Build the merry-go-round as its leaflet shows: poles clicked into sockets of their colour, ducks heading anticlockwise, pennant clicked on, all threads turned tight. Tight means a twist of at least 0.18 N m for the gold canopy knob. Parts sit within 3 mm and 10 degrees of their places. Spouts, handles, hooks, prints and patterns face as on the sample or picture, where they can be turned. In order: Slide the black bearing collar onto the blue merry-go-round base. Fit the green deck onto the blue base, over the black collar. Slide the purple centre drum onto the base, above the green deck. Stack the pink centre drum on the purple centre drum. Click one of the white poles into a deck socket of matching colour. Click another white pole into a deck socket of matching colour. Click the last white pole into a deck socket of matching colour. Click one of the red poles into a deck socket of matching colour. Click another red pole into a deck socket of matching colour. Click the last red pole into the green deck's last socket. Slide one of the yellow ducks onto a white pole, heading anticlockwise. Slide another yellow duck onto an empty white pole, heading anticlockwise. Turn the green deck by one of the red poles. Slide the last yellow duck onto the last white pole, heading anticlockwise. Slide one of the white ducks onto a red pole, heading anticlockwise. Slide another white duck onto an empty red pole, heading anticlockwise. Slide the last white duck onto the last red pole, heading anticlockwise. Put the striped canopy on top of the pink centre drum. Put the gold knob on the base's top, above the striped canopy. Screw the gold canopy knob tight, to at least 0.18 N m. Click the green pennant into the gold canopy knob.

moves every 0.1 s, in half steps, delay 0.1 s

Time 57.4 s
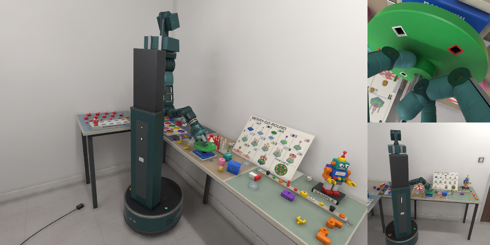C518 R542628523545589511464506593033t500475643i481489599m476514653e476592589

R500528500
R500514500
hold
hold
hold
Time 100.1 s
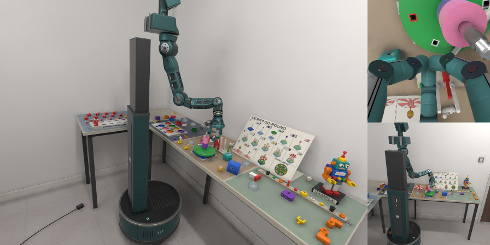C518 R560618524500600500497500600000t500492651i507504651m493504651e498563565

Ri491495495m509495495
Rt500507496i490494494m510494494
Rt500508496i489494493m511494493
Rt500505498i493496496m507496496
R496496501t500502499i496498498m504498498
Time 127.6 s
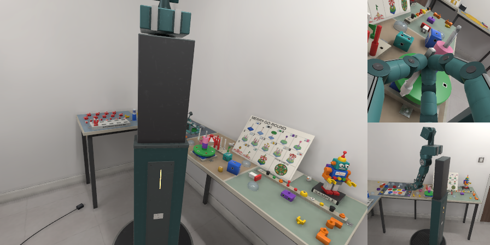C518 R533613545575506434434501425001t500489651i506504652m494504652e473577513

R501504494498500500500
hold
hold
R513502487
R528502474
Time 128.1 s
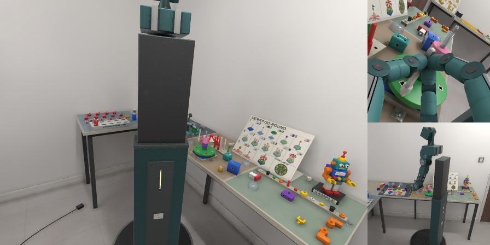C518 R534614543575504434434500425001t500489651i506504652m494504652e473578512

R535502469
R531502471
R520500482
hold
hold
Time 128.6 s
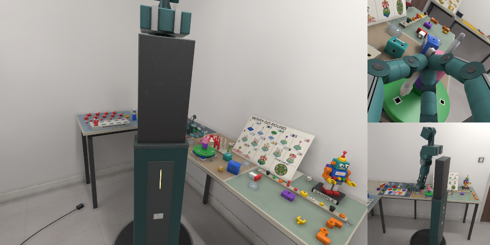C518 R541614537575505434434500425001t500489651i506504652m494504652e474579506

hold
hold
hold
R500514498500494500500
R498526498500490498500
R498526498
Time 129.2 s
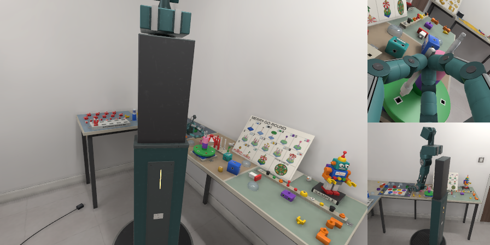C518 R541615537576505435435500424001t500489651i506504652m494504652e474579505

R500520500
R500516500
R500514500
R500510500
hold
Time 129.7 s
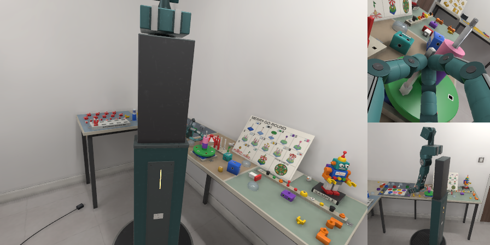C518 R541621537578504437437501422001t500489651i506504652m494503652e475579508

Rt500502499
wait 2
Rt500498500i499499498m501499498
Rt500490501i509505500m491505500
Rt500486502i515509501m484509501
Rt500487501i515509501m485509501
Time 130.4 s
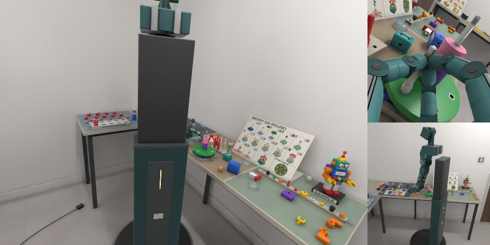C518 R541621537578504437437501422004t500486651i508505651m492504651e475579509

Rt500493501
hold
hold
hold
hold
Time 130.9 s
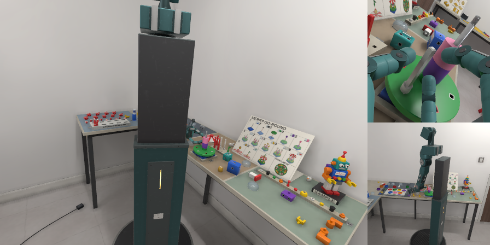C518 R541621537578504437437500422036t500474653i523513652m478513652e475579509

R487500511t500503500i499499500m501499500
R474498522t500508500i494496500m506496500
R465498529t500509500i492496500m507496500
R465498529t500504498i495497498m505497498
R475492530504500500500t500502500i499499500m501499500
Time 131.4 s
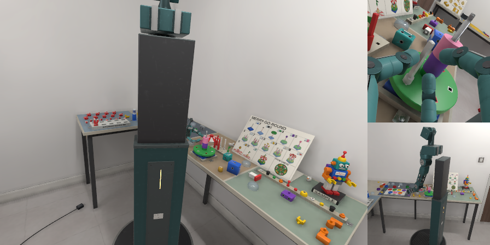C518 R535621542578504437437500422023t500481653i517510653m483510653e473577515

R487486533508500501500t500503500i496498500m504498500
R499476538518504502500t500504499i496498499m504498499
R508470541526510502500t500501500i499500500m501500500
R517470536530514505500t500501500i499500500m501500500
R520472528533514507500t500504499i495497498m505497498
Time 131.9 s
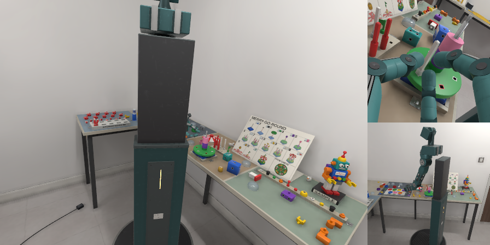C518 R533616551576512436435510425015t500485652i514508651m486508651e473574520

R522476518535516509500t500501501i500500501m500500501
R523478512537520509500t500502499i498499499m502499499
R525478508537522511500t500505498i494497497m506497497
R526480506539522512500t500499500i500500501m500500501
R526482502539520512500i502501502m498501502
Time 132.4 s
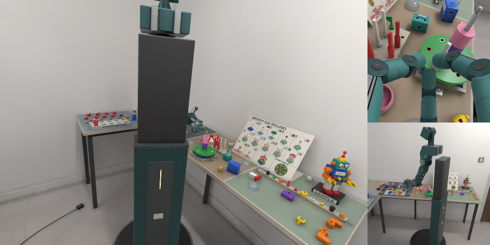C518 R539610556560544433420527446005t500489651i510506650m490506650e478573522

R526482498541520514500t500496502
R526484496543522514500
R527482494543522512500
R525482492543520514500
R525482488543520514500
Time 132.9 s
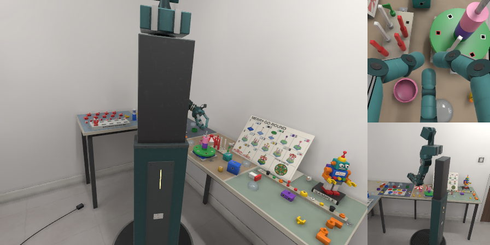C518 R546606556540575448408532476013t500485653i513507652m487507653e484573519

R524480484545520514500
R522478482545518512500
R516478475545518512500
R511480471545518514500
R504488460545516516500
